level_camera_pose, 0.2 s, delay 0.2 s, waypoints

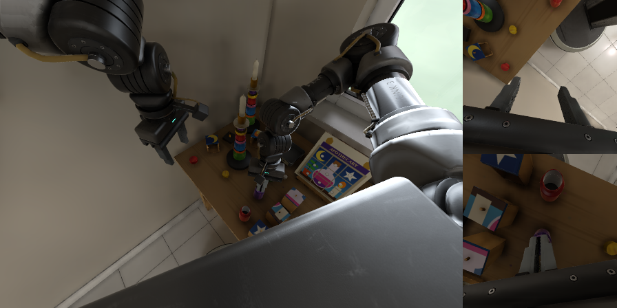R 108 568 257, -6 97 -23, -97 0 23, 5. L -141 342 261, 0 100 1, -35 1 -94, 63. Base. Head -20 54. Camera 660, 0 81 58, 100 0 0
R527642314494597477403500523005 L465585315500600501465501406063 B500500500 E500500

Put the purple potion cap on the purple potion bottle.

R527645314495597477403500523008 L465586316500600500465500406063 B500500501 E501500
